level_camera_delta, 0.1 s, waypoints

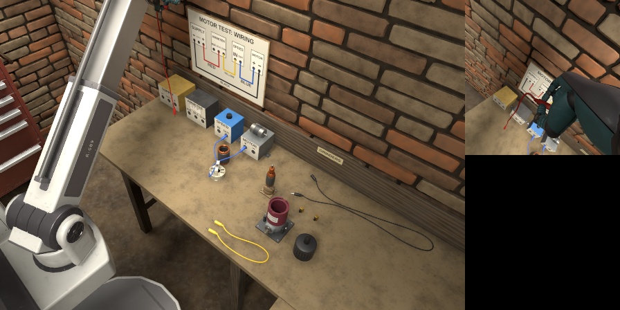R -218 519 1126, -14 99 8, 49 0 87, 0, tips 18 37 103, 19 58 104, 7 33 70, -8 29 63, -17 30 57. Base. Camera 1957, 1 74 68, 100 -1 0

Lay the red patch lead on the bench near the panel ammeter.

R401564543501477501501t500506496i501493496m500500500r499500499l501501501 B500500500
